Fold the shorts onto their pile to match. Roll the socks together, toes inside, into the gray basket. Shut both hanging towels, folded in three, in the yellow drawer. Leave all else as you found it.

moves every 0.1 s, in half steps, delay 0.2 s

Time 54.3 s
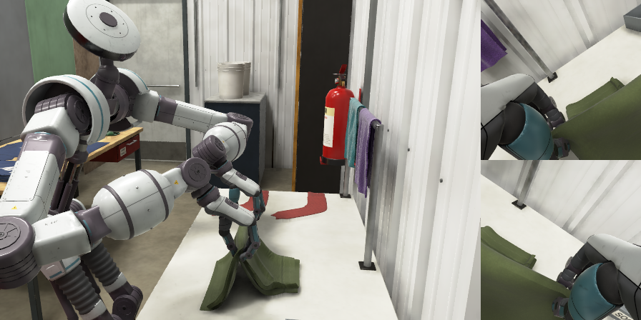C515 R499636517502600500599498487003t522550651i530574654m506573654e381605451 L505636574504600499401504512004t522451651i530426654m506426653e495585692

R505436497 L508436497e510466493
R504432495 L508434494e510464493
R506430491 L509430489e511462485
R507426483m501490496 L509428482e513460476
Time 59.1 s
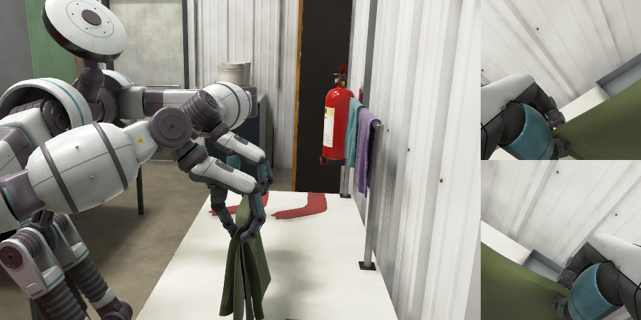C515 R499594456509600499599491488003t522550651i530574654m506573654e369575413 L506594513509600500401508512004t522450651i530426654m506426653e500549630

hold
hold
hold
hold
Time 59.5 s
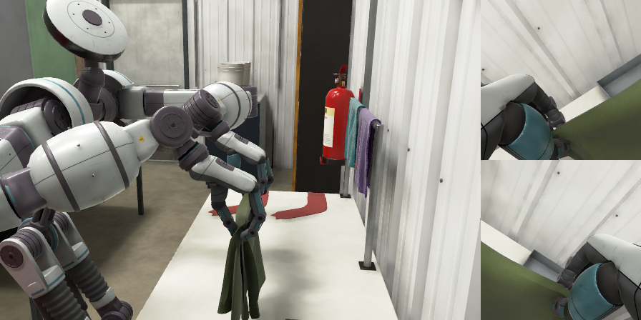C515 R500594457509600499599491488003t522550651i530574654m506573654e369575413 L506594514509600500401509512004t522450651i530426654m506426653e500549630

hold
hold
hold
hold
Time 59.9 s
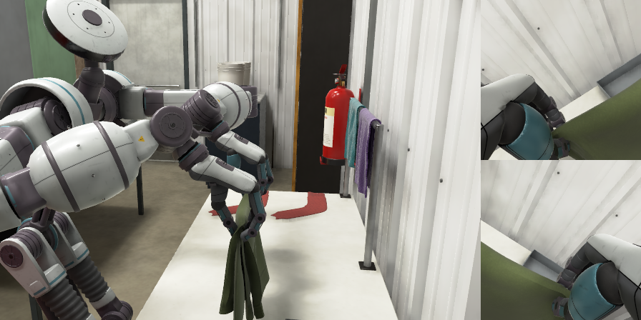C515 R500594457509600499599491488003t522550651i530574654m506573654e369575413 L506594514509600500401509512004t522450651i530426654m506426653e500549630

hold
hold
R503500486 L504500485
R507500468501500497500 L507500468501500497500
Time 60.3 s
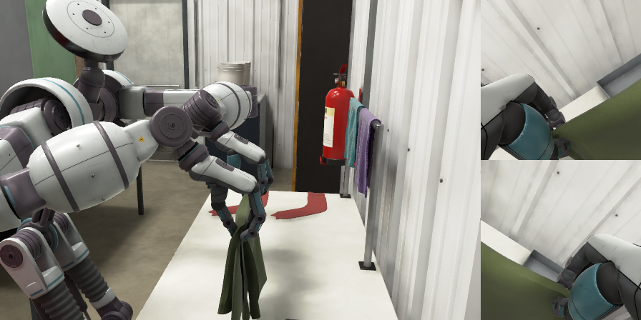C515 R499594456509600499599491488003t522550651i530574654m506573654e369575413 L506594513509600500401508512004t522450651i530426654m506426653e500549630

R509500453499500496500 L510500454499500496500
R508500448499500496500 L508500448499500496500
R510498444499500496500 L513500445499500496500e495494450
R513498442499500496500 L513500442498500494500e492492447
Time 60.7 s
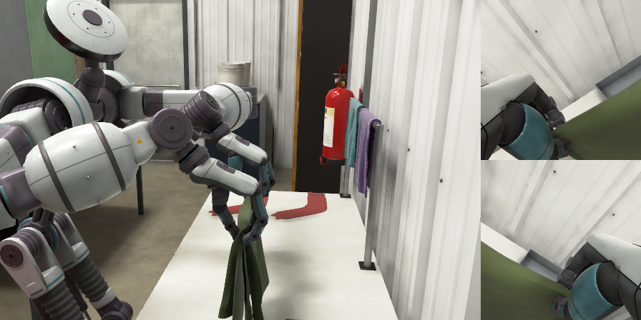C515 R501594451510600499599490488003t522550651i530574654m506573654e367573413 L507594508510600500401510512004t522450651i530426654m506426653e500550625

R516500435500500493500 L517500437498500494500e491494445
R516500433500500493500 L516502433498500494500e489498442
R515502431498500494500 L517504430497502492500e488500440
R516500433498502494500 L515502431497502492500e487498443
